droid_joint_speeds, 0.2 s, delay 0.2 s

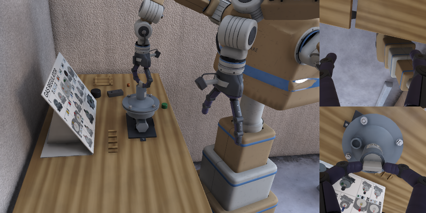R joints 118 20 -126 96 -61 22 62, 419 -216 198, 0 -1 -100, -20 98 -1, 32, tips 0 -24 130, 0 24 130. L joints 136 31 -127 99 -75 36 -120, 398 294 320, 0 0 -100, 0 -100 0, 126, tips 0 75 146, 0 -74 147. Torso joints 552. Base. Camera 810 786 714, -38 -78 -49, -91 40 5

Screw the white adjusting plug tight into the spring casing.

[0.01, 0.00, -0.01, 0.03, 0.02, 0.00, -1.47, 0.76, 0.000, 0.000, 0.000, 0.000, 0.000, 0.000, 0.00, 0.00, 0.00, 0.00, 0.00, 0.00, 0.00, 0.00, 0.000, 0.000, 0.000, 0.000, 0.000, 0.000, 0.000, 0.000, 0.000, 0.00]
